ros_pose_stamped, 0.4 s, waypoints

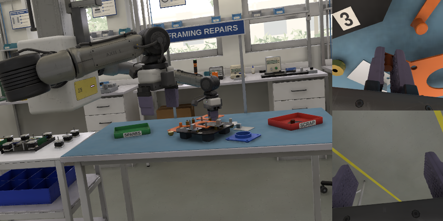R 470 -400 257, 0 0 -100, 47 88 0, 94. L 547 397 42, 0 -1 -100, -48 88 0, 12. Base. Camera 679 -1313 412, -20 96 -18, 98 19 -12
right_pose: {position: {x: 0.4701, y: -0.4001, z: 0.2572}, orientation: {x: 0.243, y: 0.970, z: 0.002, w: 0.000}}
right_gripper: {position: 0.0940}
left_pose: {position: {x: 0.5472, y: 0.3965, z: 0.0416}, orientation: {x: 0.246, y: -0.969, z: 0.002, w: 0.001}}
left_gripper: {position: 0.0124}
base: {forward: 0.0000, left: 0.0000, turn_left: 0.000}

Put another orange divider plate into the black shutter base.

right_pose: {position: {x: 0.4700, y: -0.4003, z: 0.2570}, orientation: {x: 0.243, y: 0.970, z: 0.002, w: 0.000}}
left_pose: {position: {x: 0.5473, y: 0.3878, z: 0.0620}, orientation: {x: 0.246, y: -0.969, z: 0.002, w: 0.000}}
left_gripper: {position: 0.0000}
